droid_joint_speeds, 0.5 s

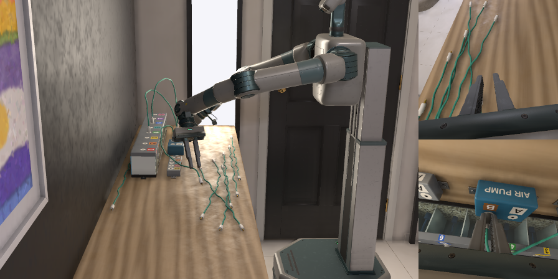R joints 65 32 -89 90 22 -60 78, 792 -171 70, 72 0 -69, 0 100 0, 10. L joints 84 19 -115 62 79 -99 -27, 684 324 97, -19 62 -76, 96 29 0, 22. Torso joints 785. Base. Camera 647 2375 827, -1 -96 -29, -100 1 1

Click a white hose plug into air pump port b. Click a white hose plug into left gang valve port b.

[0.00, 0.00, 0.00, 0.00, 0.00, 0.00, 0.00, 1.00, 0.01, 0.15, 0.10, 0.21, 0.08, 0.19, 0.09, 0.83, -0.001, 0.000, 0.000, 0.000]
